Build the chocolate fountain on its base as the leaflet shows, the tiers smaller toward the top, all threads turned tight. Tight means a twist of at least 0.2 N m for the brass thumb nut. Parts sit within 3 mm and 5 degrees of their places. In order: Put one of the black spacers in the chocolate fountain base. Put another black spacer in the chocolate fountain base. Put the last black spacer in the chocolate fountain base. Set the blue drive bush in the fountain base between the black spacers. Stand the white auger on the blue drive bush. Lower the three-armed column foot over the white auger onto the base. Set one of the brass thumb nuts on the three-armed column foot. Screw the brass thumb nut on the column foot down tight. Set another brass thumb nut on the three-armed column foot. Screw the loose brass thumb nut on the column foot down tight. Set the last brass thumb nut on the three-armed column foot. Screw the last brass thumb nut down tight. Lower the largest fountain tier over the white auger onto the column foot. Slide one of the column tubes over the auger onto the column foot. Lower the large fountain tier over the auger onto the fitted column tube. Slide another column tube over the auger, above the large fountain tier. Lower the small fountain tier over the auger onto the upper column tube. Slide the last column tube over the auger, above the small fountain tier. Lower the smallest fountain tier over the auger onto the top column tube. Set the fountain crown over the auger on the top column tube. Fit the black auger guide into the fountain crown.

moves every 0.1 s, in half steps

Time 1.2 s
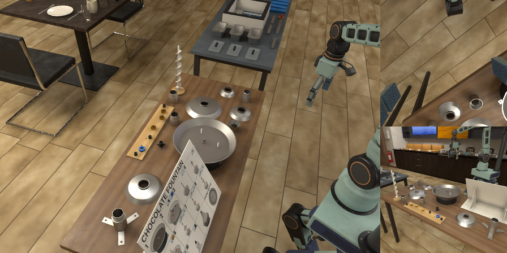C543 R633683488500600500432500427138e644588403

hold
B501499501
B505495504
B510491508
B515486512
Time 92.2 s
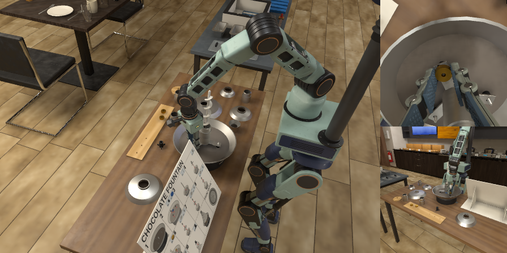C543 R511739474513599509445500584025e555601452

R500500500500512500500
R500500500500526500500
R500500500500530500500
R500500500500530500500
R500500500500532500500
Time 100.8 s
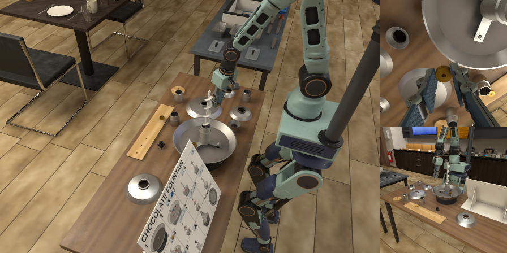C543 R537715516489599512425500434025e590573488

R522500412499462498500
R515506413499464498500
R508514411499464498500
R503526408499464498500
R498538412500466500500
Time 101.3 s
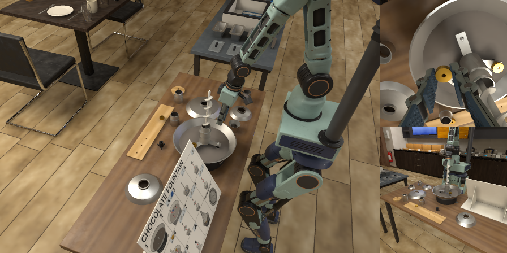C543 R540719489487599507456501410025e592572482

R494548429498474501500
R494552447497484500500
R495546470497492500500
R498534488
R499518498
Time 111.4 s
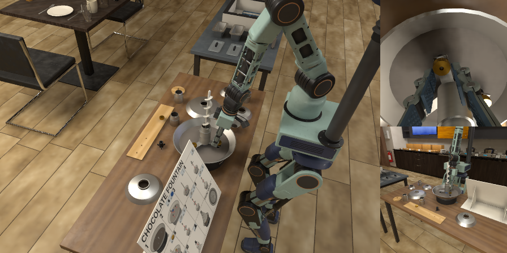C543 R536739479482598507467500406030e569585466

R518500482492500494500
R546500479493500482500
R539498493498500486500
R516498510505500493500
R483502520508500506500
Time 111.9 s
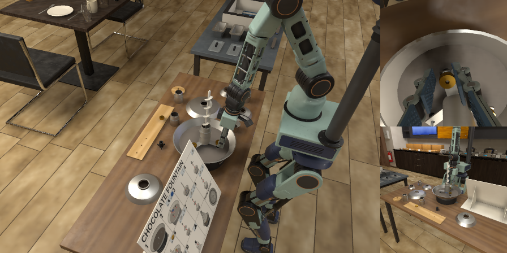C543 R542738478489599505467501406031e569583474

R454502521507500518500
R461500507503500516500
R484500490497500505500
R520500480492500491500
R543500482493500482500
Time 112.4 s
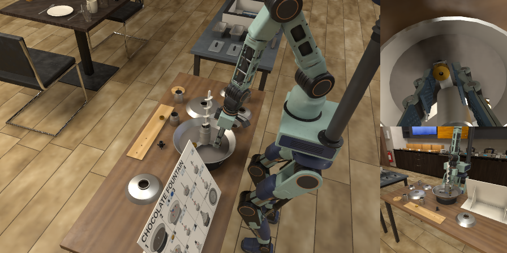C543 R538739478484599504466499406031e569584470

R536498493498500486500
R516498510505500493500
R483502520506500508500
R457502521507500518500
R460500508503502516500
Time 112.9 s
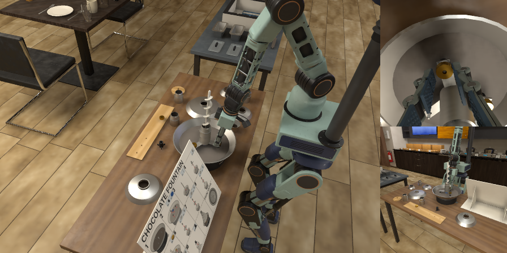C543 R537739480483598507467501406030e569584467

R479500491497500508500
R518502482492500494500
R543500479493498482500
R529498491498490488500
R497498505504480502500
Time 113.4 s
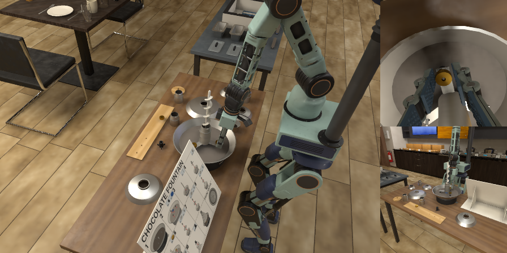C543 R540738478487599503471499404030e569583474

R488500508504470505500
R495500507501464502500
R500500506498464501500
R500500500500464500500
R499500498500476500500
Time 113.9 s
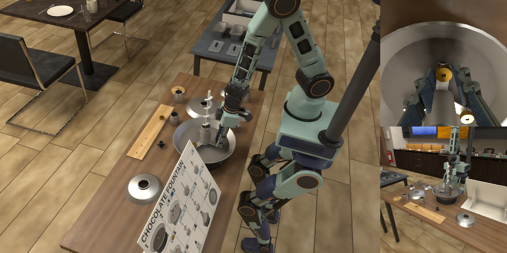C543 R539739479485599500504500400030e569583475

R498500501
hold
hold
R502500499500500500470
hold
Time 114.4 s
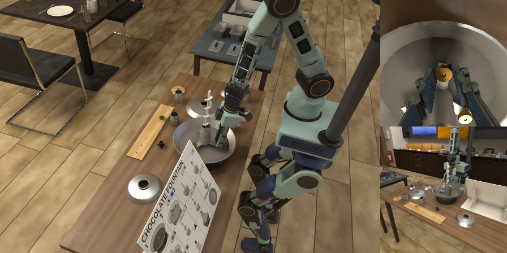C543 R539739479485599499505500400028e569583476

R500500500
hold
R500500500500502500500
R500500500500512500500
R500500500500524500500
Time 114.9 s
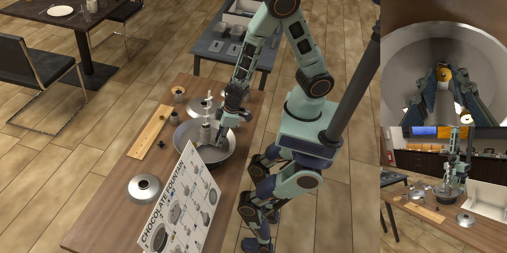C543 R539739479485599500499500400025e569583475

R500500500500528500500
R500500500500528500500
R499500498500530500500
R500500500500492500500
hold
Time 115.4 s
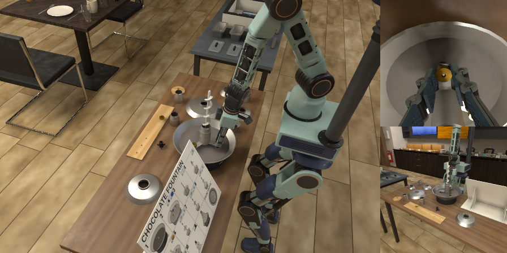C543 R539739478485599502489500401025e569584472

hold
hold
hold
R500500500500512500500
R500500500500524500500
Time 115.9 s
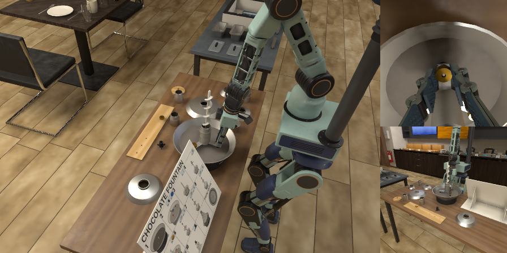C543 R539739478485599502484500401025e569584472

R500500500500530500500
R499500498500530500500
R500500500500530500500
R500500500500528500500
R500500500500518500500
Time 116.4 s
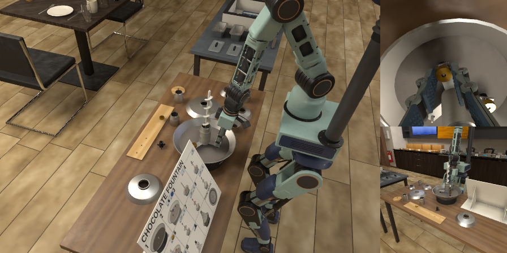C543 R539739478486599506461500408025e569584469

hold
hold
R500500500500500500515
hold
hold
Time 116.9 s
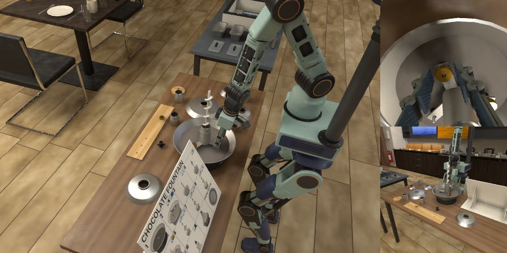C543 R539739478486599506458500409040e569584469

hold
R500496500
R500480500
R501458504
R504436523
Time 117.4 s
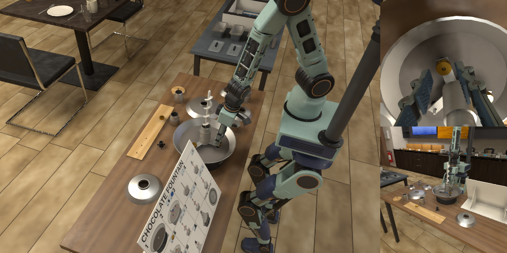C543 R539734479486599507458500409040e574580473

R505422543
R507418560e599458563
R506420571e598468537
R501424578e585476519
R493430585e568486505
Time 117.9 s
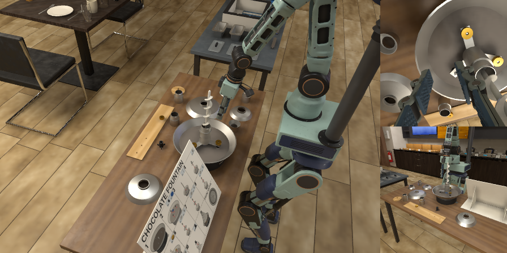C543 R541712495486599506458500409040e599570487

R487436587500498500500
R480440591500494500500
R470446591500488500500
R460452592503480500500
R448464590503476500500
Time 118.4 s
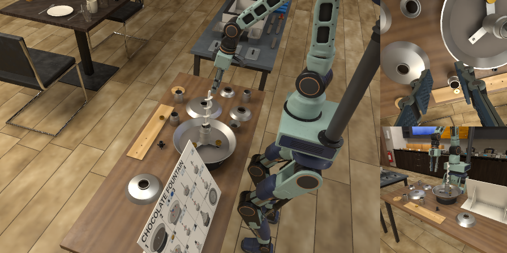C543 R534696520485599505467499406040e605569489

R438478584501474502500
R424494578501472502500
R416510564501472502500
R407526551503474503500
R405540539503474503500
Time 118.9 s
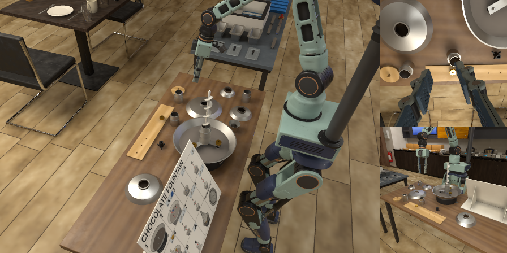C543 R511697541484599500494499400040e589577505

R406554525503472503500
R410564514501472504500
R415572505501472504500
R419578501501474504500
R427584494501474504500
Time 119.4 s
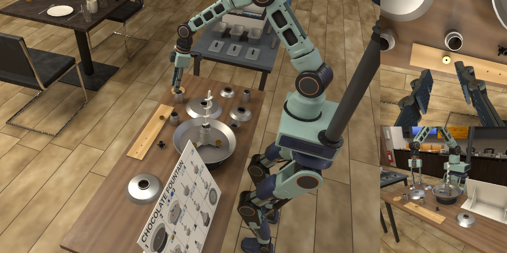C543 R488716545483598496520499402040e568594519

R434590491501472504500
R443594488500474503500
R451598489500476503500
R464592489501482504500
R477580491501488504500
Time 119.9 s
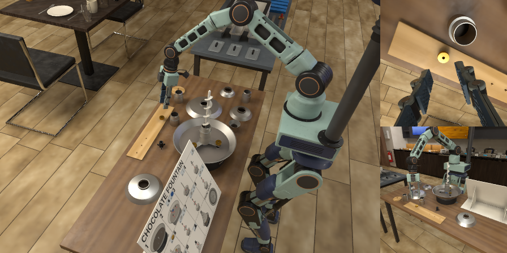C543 R475741543483598492541500409040e553616527

R486560493500492503500
R493544495
R497522497501500502500
R499506498
hold
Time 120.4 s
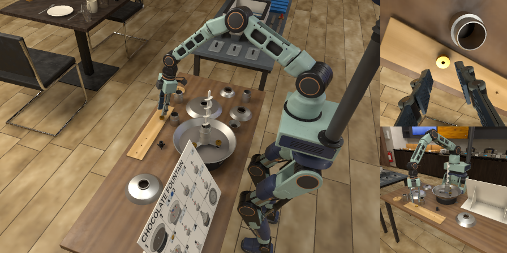C543 R473749542482598492543500410040e550624528

hold
R500516500
R500532497
R499538498
R499534498
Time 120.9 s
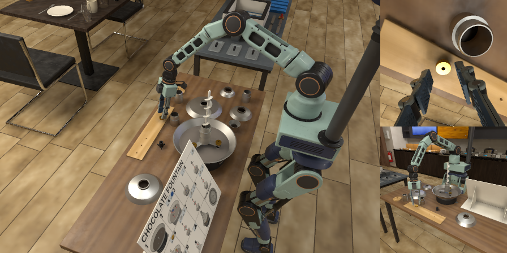C543 R473755542482598492543500410040e549628528

R500528500
R499524498
R499514498
hold
hold
hold
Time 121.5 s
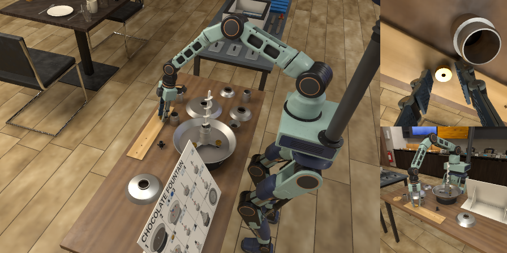C543 R473760542482598492543500410040e547631529

R500500500500500500482
hold
hold
hold
hold
hold
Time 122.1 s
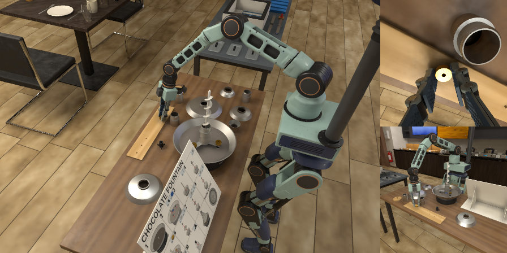C543 R473760542482598492543500410025e547631529

R500496500500500500495
R500480500
R500458497
R503436482500490500500
R506426464500478500500
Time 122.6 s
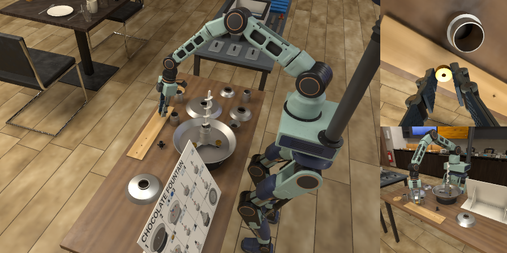C543 R473751540482598491545501411025e549625528

R511430451500470500500
R519444445499466498500
R523452444499464498500
R527456443499462498500
R533460440499462498500
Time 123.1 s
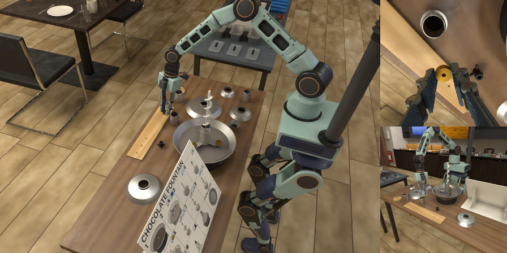C543 R478735525486598486571501430025e555611525

R539464441499462498500
R544468444499462498500
R551472449499462498500
R556476452500462500500
R562478455500464500500
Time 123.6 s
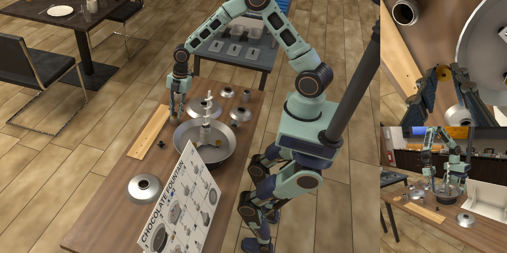C543 R493726509492598482593501463025e563601522

R567484461499464498500
R571490469499462498500
R574496476499462498500
R574502482500464497500
R571512487500470497500
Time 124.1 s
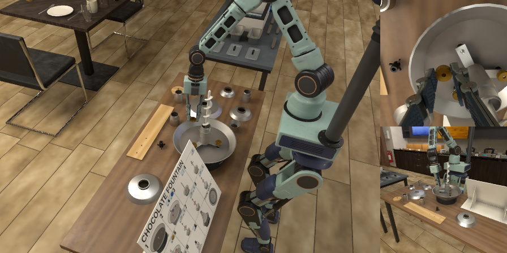C543 R512725501499598481600500497025e572593523

R563522494499478498500
R541526499499488498500
R521526500
R508516501
R501504502
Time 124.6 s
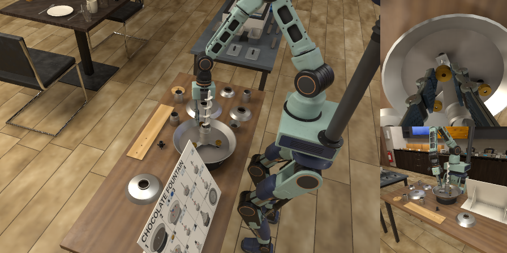C543 R520731501501598480600500505025e574594525

hold
hold
R502510499
R502520499
R500520500
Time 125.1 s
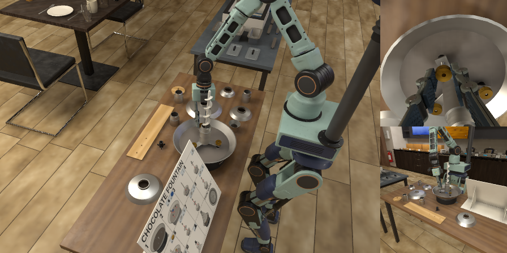C543 R521733501501598480600499505025e572595525

R500516500
R500512500
R500512500
R500512500
R500514500
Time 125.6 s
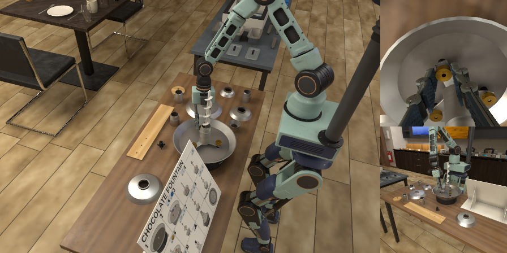C543 R521737501501598481600499505025e570597526

R500508500
hold
hold
R500502500500500500510
R500502500500500500505
hold
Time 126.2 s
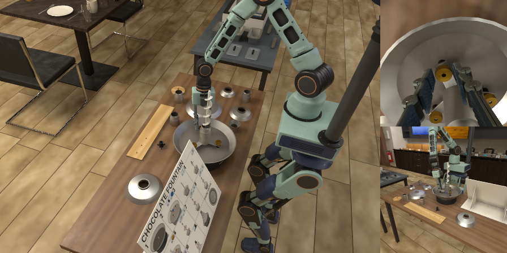C543 R521738501501598480600500505033e569598526

hold
R499502508504500502500
R497504521508500501500
R494504521508500501500
R490502513505500503500
